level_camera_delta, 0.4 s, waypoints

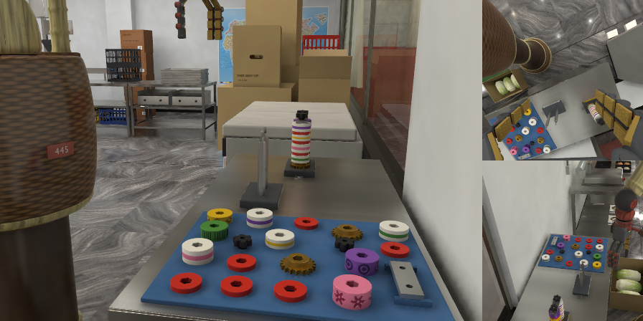R -113 -28 1217, 0 100 0, 53 0 85, 132. Base. Camera 361, 0 25 97, 100 0 0

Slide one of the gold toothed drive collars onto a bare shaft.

R499500499500500500500 B526544500
